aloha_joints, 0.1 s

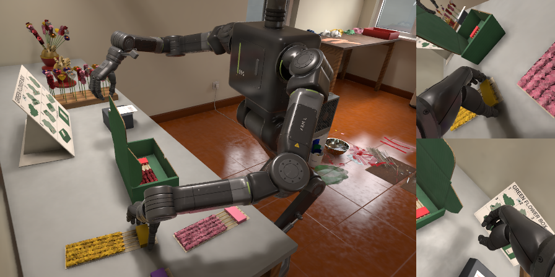R joints 54 62 -46 101 69 -66 11, 515 -323 981, 0 0 -100, 94 35 0, 21, tips 15 29 124, 21 65 125, 4 65 125, -13 66 121, -27 68 109. L joints 44 36 -44 64 88 -71 -89, 520 236 779, 17 -1 -99, 5 100 0, 85, tips 15 2 125, 21 -99 126, 4 -98 125, -12 -98 122, -27 -94 107. Torso joints 324. Base. Camera 656 831 1439, -41 -77 -50, -90 44 6
[0.769, 0.627, -0.772, 1.125, 1.541, -1.239, -1.560, 0.89, 0.015, 0.002, 0.125, 0.021, -0.099, 0.126, 0.004, -0.098, 0.125, -0.012, -0.098, 0.122, -0.027, -0.094, 0.107, 0.940, 1.087, -0.799, 1.762, 1.200, -1.156, 0.186, 0.22, 0.015, 0.029, 0.124, 0.021, 0.065, 0.125, 0.004, 0.065, 0.125, -0.013, 0.066, 0.121, -0.027, 0.068, 0.109, 0.324, 0.000, 0.000, 0.000]

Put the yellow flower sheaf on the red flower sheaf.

[0.762, 0.621, -0.773, 1.113, 1.539, -1.231, -1.573, 0.87, 0.015, 0.002, 0.125, 0.021, -0.096, 0.126, 0.004, -0.095, 0.125, -0.012, -0.096, 0.122, -0.027, -0.097, 0.106, 0.940, 1.087, -0.799, 1.762, 1.199, -1.156, 0.186, 0.23, 0.015, 0.029, 0.124, 0.021, 0.065, 0.125, 0.004, 0.064, 0.124, -0.013, 0.066, 0.121, -0.027, 0.068, 0.109, 0.324, 0.000, 0.000, 0.000]
